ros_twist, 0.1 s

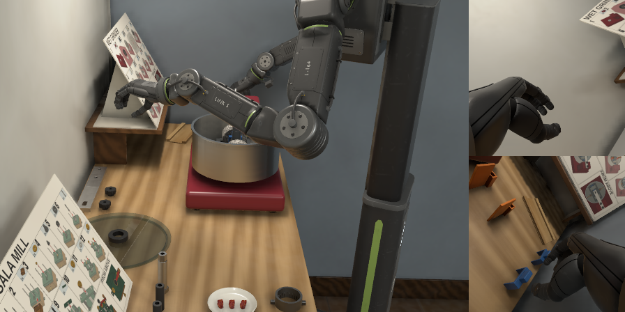R 503 -417 89, 11 -18 -98, 85 53 0, 20, tips 12 16 104, 13 62 105, 5 36 62, -8 34 56, -18 33 50. L 501 309 304, 57 0 -82, -82 0 -57, 22, tips 12 -22 104, 18 -57 106, 3 -57 106, -11 -58 102, -23 -59 92. Base. Camera -246 1483 795, 34 -85 -40, -92 -39 5

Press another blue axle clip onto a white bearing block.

right_twist: {linear: {x: 0.000, y: 0.000, z: 0.000}, angular: {x: 0.00, y: 0.00, z: 0.00}}
right_gripper: {position: 0.020}
right_thumb: {thumb_x: 0.000, thumb_y: 0.000, thumb_z: 0.000}
right_index: {index_x: 0.000, index_y: 0.000, index_z: 0.000}
right_middle: {middle_x: 0.000, middle_y: 0.000, middle_z: 0.000}
right_ring: {ring_x: 0.000, ring_y: 0.000, ring_z: 0.000}
right_little: {little_x: 0.000, little_y: 0.000, little_z: 0.000}
left_twist: {linear: {x: 0.000, y: 0.000, z: 0.000}, angular: {x: 0.00, y: 0.00, z: 0.00}}
left_gripper: {position: 0.022}
left_thumb: {thumb_x: 0.000, thumb_y: 0.000, thumb_z: 0.000}
left_index: {index_x: 0.000, index_y: 0.000, index_z: 0.000}
left_middle: {middle_x: 0.000, middle_y: 0.000, middle_z: 0.000}
left_ring: {ring_x: 0.000, ring_y: 0.000, ring_z: 0.000}
left_little: {little_x: 0.000, little_y: 0.000, little_z: 0.000}
cmd_vel: {linear: {x: 0.000, y: 0.000}, angular: {z: 0.00}}
